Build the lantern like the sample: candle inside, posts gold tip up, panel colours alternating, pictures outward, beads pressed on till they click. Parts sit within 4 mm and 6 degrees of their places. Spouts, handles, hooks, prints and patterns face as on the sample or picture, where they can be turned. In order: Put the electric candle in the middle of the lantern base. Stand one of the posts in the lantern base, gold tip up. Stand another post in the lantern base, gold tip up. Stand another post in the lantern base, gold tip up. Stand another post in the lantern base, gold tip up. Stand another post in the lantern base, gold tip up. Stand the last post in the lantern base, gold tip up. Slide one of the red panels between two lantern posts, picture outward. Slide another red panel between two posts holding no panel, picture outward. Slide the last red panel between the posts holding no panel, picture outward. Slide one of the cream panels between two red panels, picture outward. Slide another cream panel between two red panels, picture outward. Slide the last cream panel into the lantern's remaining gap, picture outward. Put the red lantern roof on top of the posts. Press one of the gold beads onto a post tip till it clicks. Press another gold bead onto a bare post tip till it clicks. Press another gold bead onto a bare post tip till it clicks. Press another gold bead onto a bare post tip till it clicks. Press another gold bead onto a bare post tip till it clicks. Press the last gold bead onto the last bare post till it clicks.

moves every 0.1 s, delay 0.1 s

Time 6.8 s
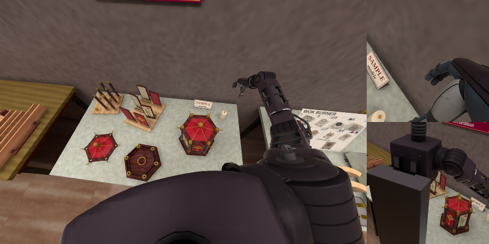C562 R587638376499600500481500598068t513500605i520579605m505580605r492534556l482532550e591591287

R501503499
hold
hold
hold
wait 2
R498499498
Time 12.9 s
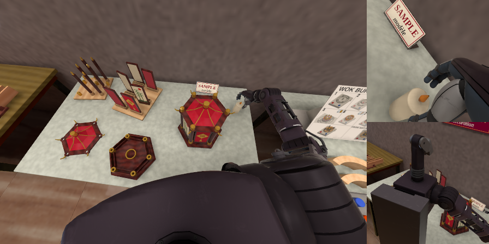C562 R593648361499600500481500598054t513506605i520572605m505573605r492534556l482532550e598594273

R499515499t500504500i500495500m500495500
R499511499t500504500i500495500m500495500
R499507500t500504500i500495500m500495500
R499504500t500504500i500495500m500495500
Rt500504500i500495500m500495500
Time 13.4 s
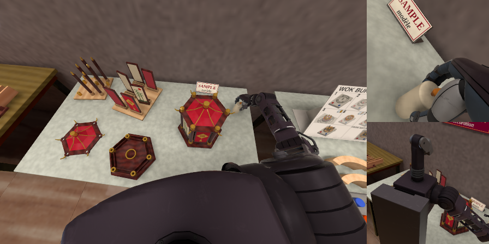C562 R593654361499600500481500598041t513512605i520565605m505565605r492534556l482532550e595596274

Rt500504500i500495500m500495500
Rt500503500i500499500m500499500r500500499
Rt500509499i500497499m500497499r500500498l500501499
Rt501515497i499495498m500495498r500500497l501500498
Rt501516497i499493499m500494498l501500498
Rt501516497i499492499m500492498r500500497l501500498
Ri499491499l500500498
Rr500500498l500500498
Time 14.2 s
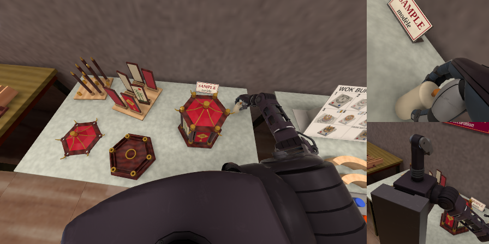C562 R593655361500600500481500598035t513514604i520562605m505563605r492534552l483533548e595597274

Rr500500498l500500498
hold
R499496499r500500498l500501498
R499490499
R499481500
R499473500500499500500r500501499l500501499
R498463499500497500500
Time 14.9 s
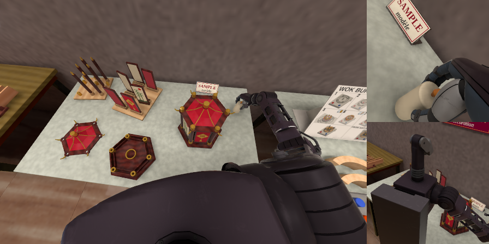C562 R593651361500600500482500598035t513514604i520562605m505562605r492533549l482534544e597595273

R498453499500497500500
R496446499500497500500
R495443500500496500500r499501499l500501499
R492442500500496500500
R490442500500496500500
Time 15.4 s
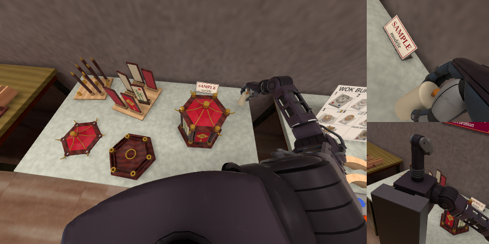C562 R592628361500600500476500597035t513514604i520562606m505562605r492535548l482535543e604586273

R486444499500496500500
R482444500500496500500e510469511
R475447500500496500500e510464512
R468453500500496500500e506465515
R458465500500496501500e498479518
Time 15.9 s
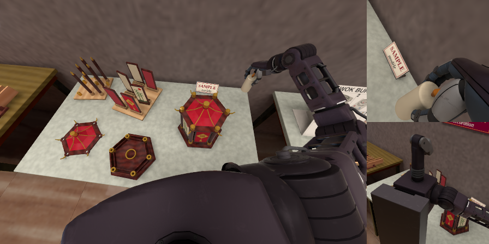C562 R584599361501600500470500595035t513514604i520562606m505562605r491535547l482536543e610571277

R450479500500496501500e492489521
R444491500500496500500e488495523
R442497499500496500500e486496524
R442499495500496501500e485495524
R442499491500496501500e485496522
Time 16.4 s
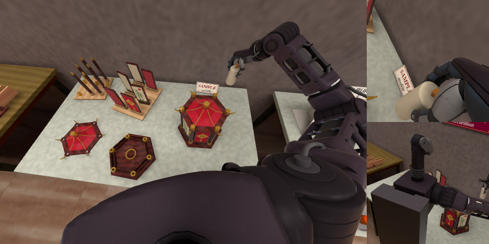C562 R559590362501600500463500593035t513514604i520562606m505562605r491535547l482536543e606565288

R444499486500496500500e484494522
R444499483500496500500e485491521
R445499479500496500500e483488522
R447499476500496501500e480487522
R448499473500496501500e478487522
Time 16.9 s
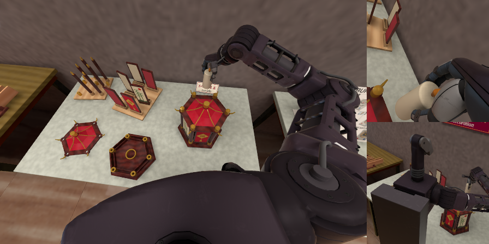C562 R530590355500600500457500590035t513514604i520562606m505562605r491535547l482536543e597561300

R449499470500496501500e475482523
R451499469500496500500e473480523
R452499467500496500500e469478523
R453499466500496500500e466477522
R453499465500496500500e460473522
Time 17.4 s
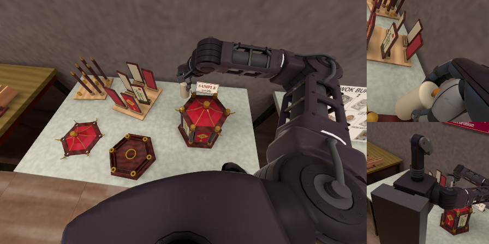C562 R505590341500600500451500587035t513514604i520562606m505562605r491535547l482536543e584552312

R453499464500496500500e455470520
R453500464500496500500e448466516
R453498465500496500500e443463511
R453498465499496500500e441464506
R453498465499497501500e438464499
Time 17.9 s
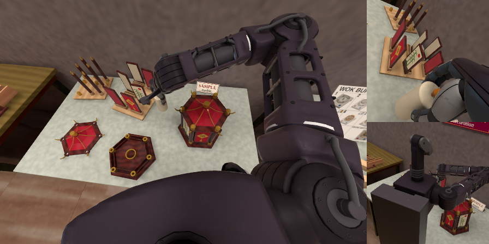C562 R481590323500600501445500583035t513514604i520562606m505562605r491535547l482536543e559536322

R453500464500497501500e436464492
R453500464500496500500e436466485
R453499465500496500500e440481484
R455504466500496500500e449511491
R457513467500496501500e454538496
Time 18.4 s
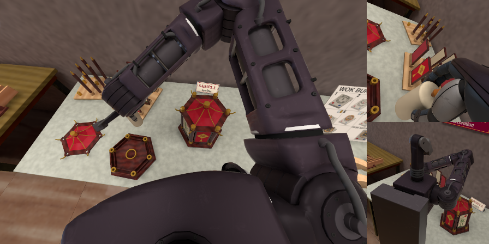C562 R457590306500600500440500580035t513514604i520562606m505562605r491535547l482536543e527520318

R463526472500496501500e461550497
R470538478500496500500e468555495
R477547483500496500500
R484552487500496501500
R489555491500496501500e497567493
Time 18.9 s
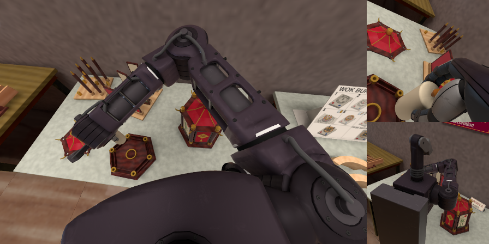C562 R440605293501600500434501575035t513514604i520562606m505562605r491535547l482536543e508543315

R493557494500496500500e506577491
R497555496500496500500e511570487
R498549497e511556485
R500541498501497501500e512546485
R500532499e512536487
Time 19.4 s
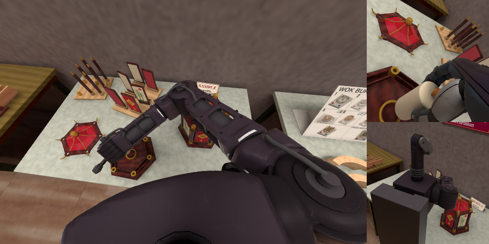C562 R435632290500600500430501571035t513514604i520562606m505562605r491535547l482536543e508575309

R501523500500498500500e509526489
R501516500e507518492
R501510500e505513494
R500506499e504510495
Re503507497
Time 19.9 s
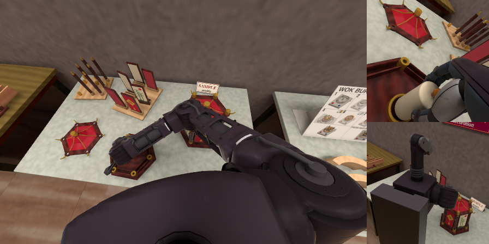C562 R435644290500600500428500569035t513514604i520562606m505562605r491535547l482536543e513588304

hold
R500500500
hold
hold
hold
hold
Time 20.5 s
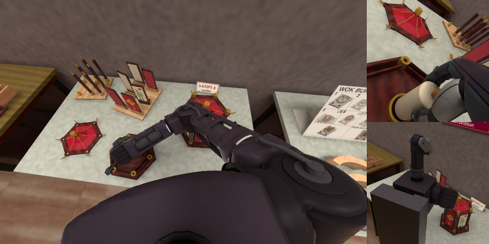C562 R435644290500600500428500569035t513514604i520562606m505562605r491535547l482536543e513589303

hold
R501500499
hold
hold
R500499500
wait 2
R499502499501499501500
R499504498502499502500e504509495
R499505498501500502500e505512493
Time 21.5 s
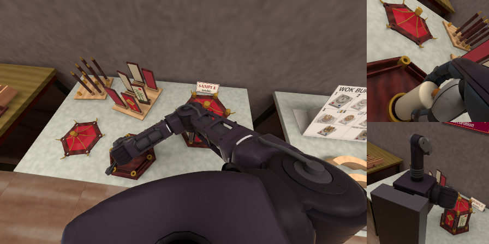C562 R435645290500600500427500569035t513514604i520562606m505562605r491535547l482536543e514590303

R500504499e505511493
R500504500e504509494
R500505500e503509494
R500505499e503508494
R500504499e503508494
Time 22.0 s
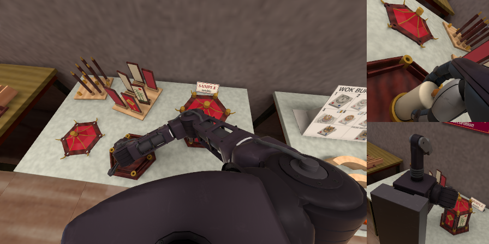C562 R435647290498600501428498569035t513514604i520562606m505562605r491535547l482536543e516595300

R500504499e503508493
R500504500e503508493
Re503507494
hold
hold
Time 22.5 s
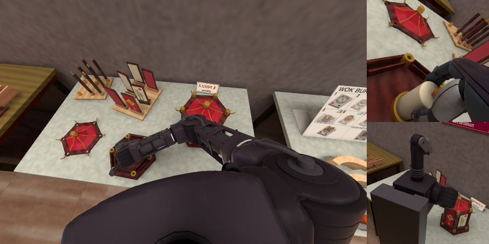C562 R435650290498600501427498569035t513514604i520562606m505562605r491535547l482536543e517599297

hold
Rt501508499i500496499m500496499e502505496
R500499499t501500500i500499500m500499500
Rt500498500i500502500m500502500e502507494
R500497499t500496500i500504500m500504500
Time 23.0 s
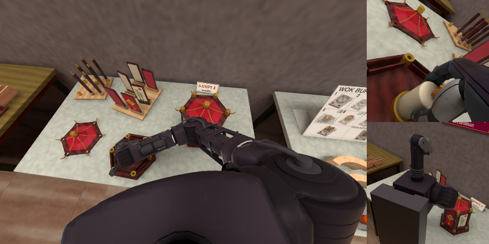C562 R435649290498600501427498569038t513513605i520563606m505563606r491535547l482536543e518600296

R500493500t500492500i500511500m500510500r500500501l500500501
R500487500t500494500l501498504
R499480500i500505500r500499505l500499503
R499475499m500501500r500499504l501498504e493481516
R499474499l500500503e487463528
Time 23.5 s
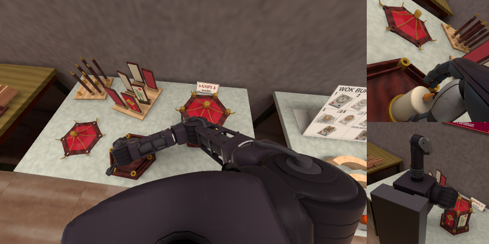C562 R435643290498600501428498569054t513506605i520573606m505573606r491534551l482534546e518600296

R500476500r500500502l500500501e485455530
R500481500l500500501e488463521
R500486499r500500502l500500501e491474513
R500491499e495485507
R500494500r500500502e497492503
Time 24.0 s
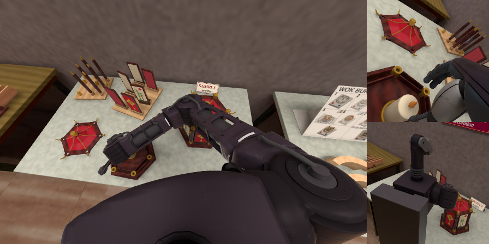C562 R435633290498600501428497569054t513505604i520573606m505573606r491534554l481534549e512583307

hold
hold
hold
R500500499 B501502500
B502507500
B505514500
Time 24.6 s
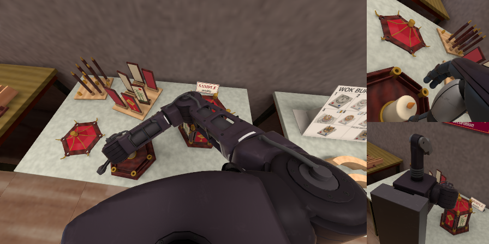C562 R435632290498600501428498569054t513505604i520573606m505573606r491534555l481534549e512581308

B507521500
B510528501
B512534501
B515541500
B516546500
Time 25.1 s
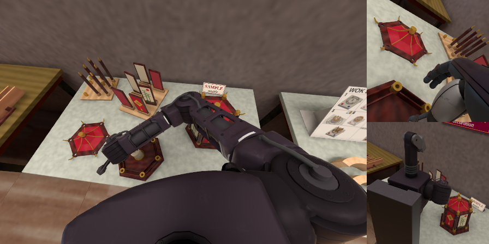C562 R435632290498600501427498569054t513505604i520573606m505573606r491534555l481534549e511581308

B518551501
B520556501
B522560501
B522562501
B522564501
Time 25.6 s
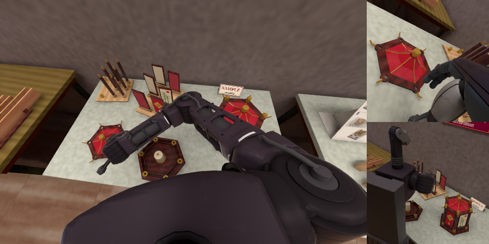C562 R435632290498600501427498569054t513505604i520573606m505573606r491534555l481534549e511581308

B523567501
B524567501
B524567501
B524566501
B523564501
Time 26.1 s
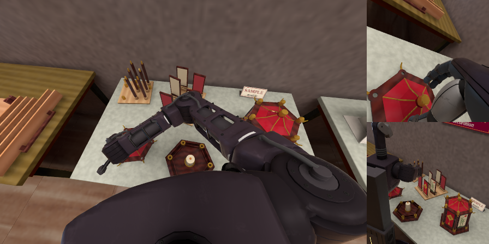C562 R435632290498600501427498569054t513505604i520573606m505573606r491534555l481534549e512581308

B522562500
B521559500
B519555501
B517550501
B516545501
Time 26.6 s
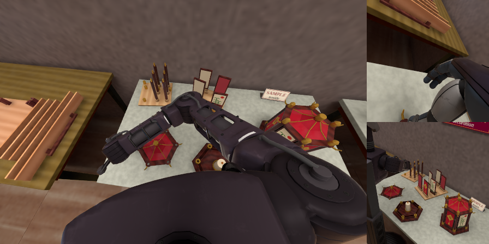C562 R436632290498600501428498569054t513505604i520573606m505573606r491534555l481534549e513581308

B515540500
B512534500
B510528500
B507520501
B504513501
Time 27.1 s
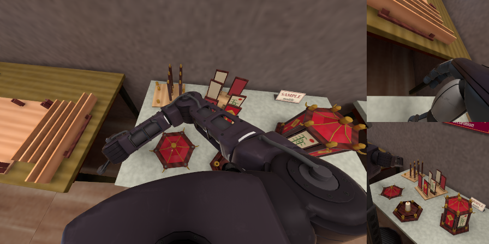C562 R436632290498600501427498569054t513505604i520573606m505573606r491534555l481534549e513581308

hold
hold
hold
hold
hold
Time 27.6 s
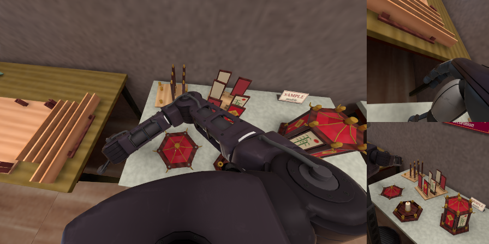C562 R435632290498600501428498569054t513505604i520573606m505573606r491534555l481534549e512581308

hold
hold
hold
R501494501e499492504
R503487504500501500500e499483509
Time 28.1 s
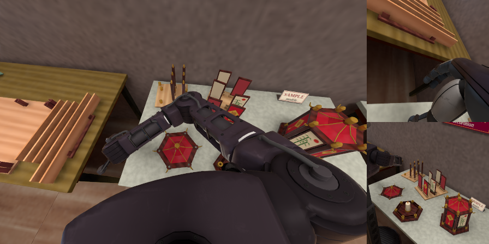C562 R435632290498600501427498569054t513505604i520573606m505573606r491534555l481534549e512581308

R510482512e507480514
R518482522500502500500
R526485533500503500500e530481520
R531489539500503499500e536475522
R534491542500503499500e541477520
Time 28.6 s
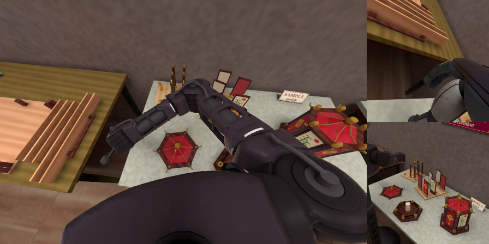C562 R442625298498600501429497571054t513505604i520573606m505573606r491534555l481534549e519573315

R535491543500503499500e543483515
R535490543500503500500e546483512
R534490542499503500500
R534491543500503500500
R533491543500503499500
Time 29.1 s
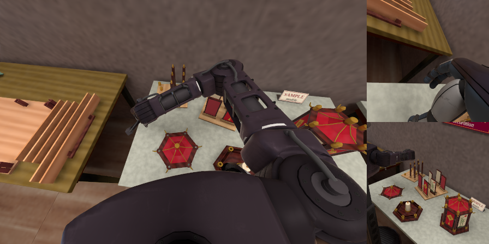C562 R460620320498600501433498574054t513505604i520573606m505573606r491534555l481534549e540563322

R534491542500503499500
R534490542500503499500
R534490542500503500500e531485497
R533490543500503500500e529485496
R533491542500503500500e523486496
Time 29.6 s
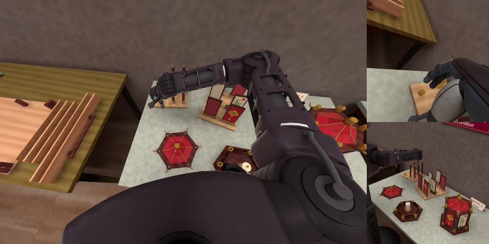C562 R478615342499600500437499578054t513505604i520573606m505573606r491534555l481534549e559556322

R533491543500503499500
R534491542500503499500
R533490542500503500500
R531491538500503500500
R527492534
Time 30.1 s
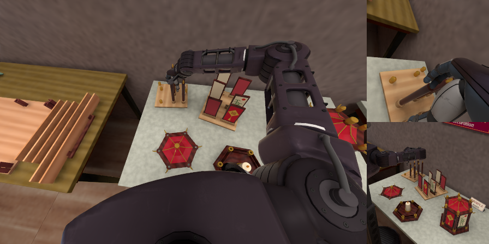C562 R495611364499600500441500581054t513505604i520573606m505573606r491534555l481534549e570550319

R521497527501502499500
R516501520
R510506512
R505507506500501500500
R501506501
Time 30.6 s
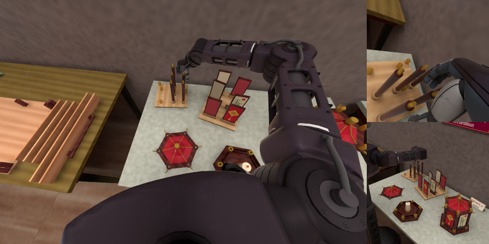C562 R506610378500600500443500582054t513505604i520573606m505573606r491534555l481534549e572550319

R499504499
hold
R499500499
hold
hold
hold
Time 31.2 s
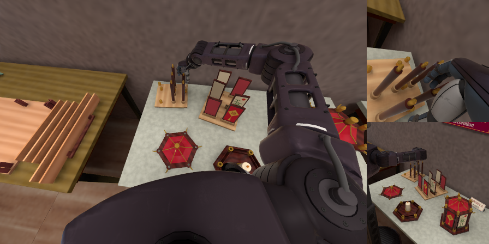C562 R507612378500600500444500583054t513505604i520573606m505573606r491534555l481534549e571551319

hold
hold
R499499498
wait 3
R499506499t500505500i500496500m500495500l501499501e499500500
R499514499e495504502
R499522499t500505500i500496500m500495500
R499525499t500505500i500496500m500495500
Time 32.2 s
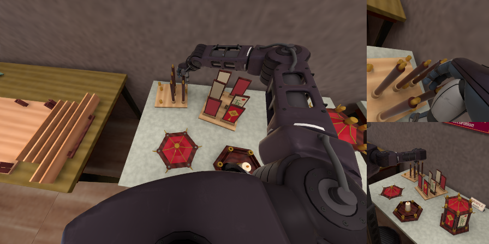C562 R506616378500600500444500583047t513509605i520569606m505568606r491534555l482533550e570552319

R499522499i500495500m500494500
R499516498t499504500i500495500m500494500
R499510498t499504500i500494500m500494500
R499505499t500504500i500494500m500494500
Rt500504500i500494500m500494500
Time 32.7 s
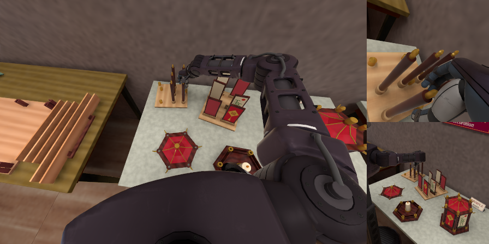C562 R506625378500600500444500583032t512515605i520562606m505559606r491534555l482533550e568557319

Rt500504500i500494500m500494500
Rt500504500i500493500m500494500
Rt500505500i500493500m500494500
Rt500505500i500493500m500494500
Rt500505500i500493500m500494500
